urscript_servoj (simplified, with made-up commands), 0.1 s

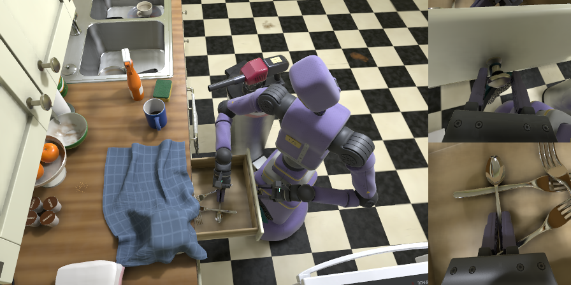R joints 15 48 -30 117 -139 49 5, 385 -133 14, 58 41 -71, 58 -81 0, 6. L joints 3 38 -44 129 -145 33 -14, 264 -24 31, 41 -80 -44, -89 -45 0, 32. Torso joints 260. Camera 740 97 1155, -41 -31 -86, -64 77 2
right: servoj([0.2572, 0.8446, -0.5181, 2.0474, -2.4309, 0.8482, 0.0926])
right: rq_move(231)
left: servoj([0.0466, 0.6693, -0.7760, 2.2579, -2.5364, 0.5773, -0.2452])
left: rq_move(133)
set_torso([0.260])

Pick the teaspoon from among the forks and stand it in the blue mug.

right: servoj([0.2685, 0.8175, -0.5223, 2.0211, -2.4388, 0.8160, 0.0769])
right: rq_move(255)
left: servoj([0.0461, 0.6713, -0.7761, 2.2583, -2.5356, 0.5777, -0.2452])
left: rq_move(254)
